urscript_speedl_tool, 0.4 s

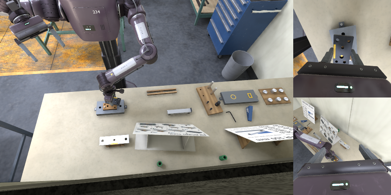R -390 445 452, 54 65 -52, -65 -6 -76, 110. L -228 962 494, 1 100 0, -17 0 -99, 56. Base. Camera 1922, 1 88 48, 100 -2 0

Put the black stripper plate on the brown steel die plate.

speedl(in_tool([-0.001, 0.001, 0.000, 0.00, 0.00, 0.00]), a=5) # right
rq_move(0) # right
speedl(in_tool([-0.075, 0.045, 0.051, -0.02, 0.01, -0.54]), a=5) # left
rq_move(149) # left
set_base([0.000, 0.000, 0.000])
